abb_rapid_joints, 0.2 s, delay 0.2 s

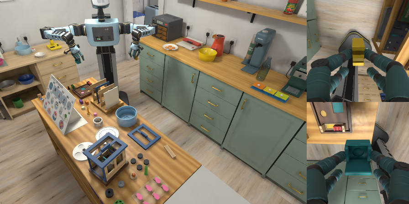R joints 101 71 -90 119 -67 93 17, 376 -231 284, -14 21 -97, -84 -54 0, 37, tips 19 -26 131, 19 27 132, -19 38 131, -19 -38 131. L joints 98 71 -87 118 -74 98 -3, 387 264 280, -11 -9 -99, 62 -78 1, 13, tips 19 15 131, 19 -14 131, -19 -25 131, -19 25 131. Torso joints 725. Base. Camera 2057 32 1100, -75 20 -63, 22 97 4
T_ROB_R: MoveAbsJ [101.3,70.8,-90.4,118.9,-67.5,93.1,17.0], vmax, fine, tool0;
T_ROB_R: g_MoveTo 37.1;
T_ROB_R: Set_thumb [18.6,-26.1,131.4];
T_ROB_R: Set_index [18.6,27.2,131.9];
T_ROB_R: Set_middle [-18.6,37.6,131.1];
T_ROB_R: Set_ring [-18.6,-37.6,131.1];
T_ROB_L: MoveAbsJ [98.3,71.1,-87.0,117.8,-74.2,98.4,-3.1], vmax, fine, tool0;
T_ROB_L: g_MoveTo 13.1;
T_ROB_L: Set_thumb [18.6,14.8,131.3];
T_ROB_L: Set_index [18.6,-14.5,131.3];
T_ROB_L: Set_middle [-18.6,-24.9,130.6];
T_ROB_L: Set_ring [-18.6,24.9,130.6];
Set_torso [724.5];
Set_base [0.0,0.0,0.0];

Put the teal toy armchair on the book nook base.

T_ROB_R: MoveAbsJ [101.3,70.8,-90.4,118.9,-67.5,93.1,16.9], vmax, fine, tool0;
T_ROB_R: g_MoveTo 22.2;
T_ROB_R: Set_thumb [18.6,-18.2,129.5];
T_ROB_R: Set_index [18.6,14.6,128.9];
T_ROB_R: Set_middle [-18.6,38.4,131.1];
T_ROB_R: Set_ring [-18.6,-38.4,131.1];
T_ROB_L: MoveAbsJ [98.3,71.0,-87.0,117.7,-74.2,98.4,-3.1], vmax, fine, tool0;
T_ROB_L: g_MoveTo 0.3;
T_ROB_L: Set_thumb [18.6,7.5,128.7];
T_ROB_L: Set_index [18.6,-3.0,126.7];
T_ROB_L: Set_ring [-18.6,25.0,130.6];
Set_base [-1.3,-18.7,-0.1];
